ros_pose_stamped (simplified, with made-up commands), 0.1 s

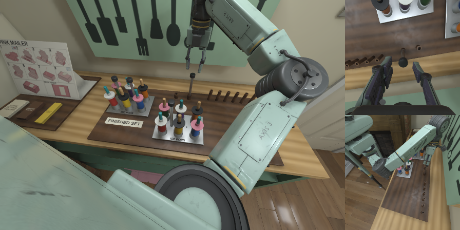R 727 166 231, -1 -1 -100, -13 99 0, 46. Base. Head 26 52. Camera 224 33 513, 55 27 -79, 44 -90 0
pose: {position: {x: 0.7268, y: 0.1657, z: 0.2308}, orientation: {x: 0.064, y: -0.998, z: 0.003, w: 0.006}}
gripper: {position: 0.0462}
base: {forward: 0.0000, left: 0.0000, turn_left: 0.000}
head: {pan: 0.454, tilt: 0.907}

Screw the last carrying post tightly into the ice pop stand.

pose: {position: {x: 0.7353, y: 0.1688, z: 0.2288}, orientation: {x: 0.081, y: -0.997, z: 0.001, w: 0.002}}
